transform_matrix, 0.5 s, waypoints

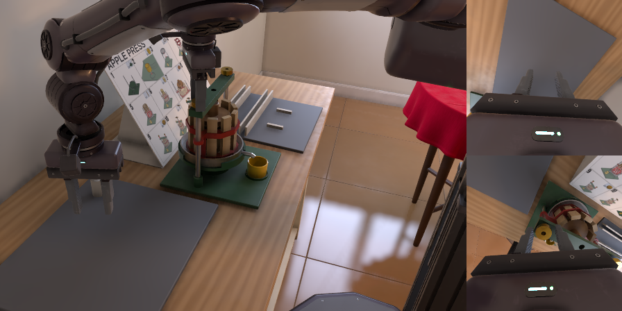R 493 62 241, 0 0 -100, 63 -78 0, 42. L 534 375 164, 0 0 -100, 91 42 0, 42. Base. Camera 99 827 663, 31 -78 -55, -92 -40 5
right matrix: 0.780 0.626 -0.003 0.493 0.626 -0.780 -0.002 0.062 -0.004 -0.001 -1.000 0.241; gripper: 0.042
left matrix: -0.418 0.909 -0.003 0.534 0.909 0.418 0.000 0.375 0.002 -0.003 -1.000 0.164; gripper: 0.042
base: 0.000 0.000 0.000

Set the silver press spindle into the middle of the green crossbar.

right matrix: 0.776 0.631 0.000 0.494 0.631 -0.776 0.000 0.058 -0.001 0.000 -1.000 0.259
left matrix: -0.412 0.911 -0.002 0.533 0.911 0.412 0.004 0.374 0.004 0.000 -1.000 0.164
